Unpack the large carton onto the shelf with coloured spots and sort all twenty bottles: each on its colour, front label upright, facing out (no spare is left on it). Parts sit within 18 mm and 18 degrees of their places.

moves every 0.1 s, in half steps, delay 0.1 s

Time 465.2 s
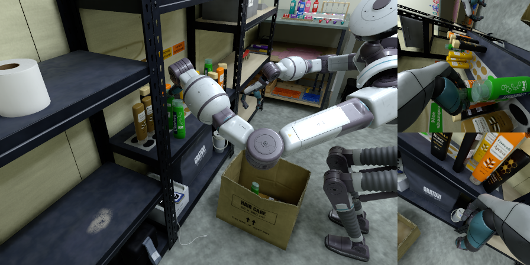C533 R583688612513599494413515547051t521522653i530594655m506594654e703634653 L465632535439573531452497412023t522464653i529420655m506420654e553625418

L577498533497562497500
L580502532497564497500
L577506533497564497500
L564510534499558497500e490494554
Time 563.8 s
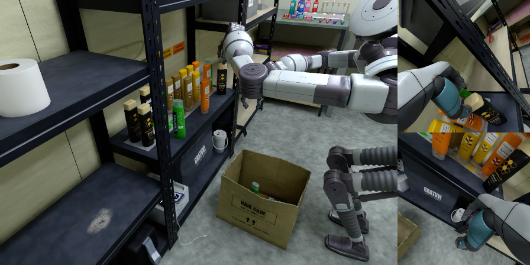C533 R583687612513599493413515546051t521522653i530593655m506594655e703627656 L537623646479596519514522403053t521479653i530405655m506405655e555600499

hold
hold
L501502503494500504500
L501502503491500507500
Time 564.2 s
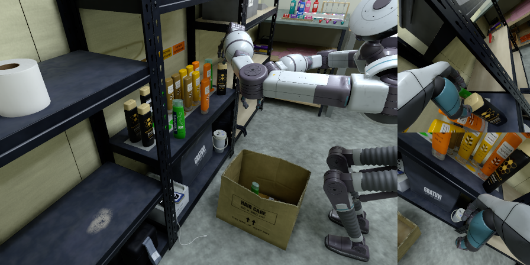C533 R583687612513599493413515546051t521522653i530593655m506594655e703627656 L537623646479596519514522403053t521479653i530405655m506405655e556600499

hold
L500498500497498501500
hold
hold
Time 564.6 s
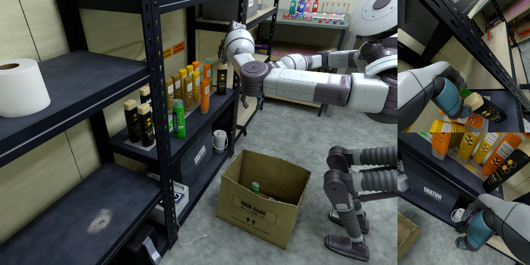C533 R583687612513599493413515546051t521522653i530593655m506594655e703627656 L537623647476596514514518403053t521479653i530405655m506405655e556598502

L500522500
L499544497500498500500
L499554497
L498544499t500498500i500502500m500502500
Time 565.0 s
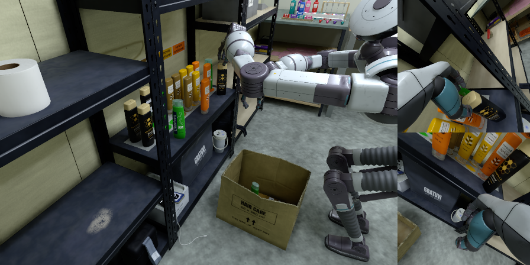C533 R583687612513599493413515546051t521522653i530593655m506594655e703627656 L537627646476596514515518403053t521479653i530405655m506405655e557600501

L500532500t500495500i500505500m500505500
L502524501t500493499i500505499m500503499
L500516500t500499500i500501500m500501500
Lt500498500i500502500m500503500
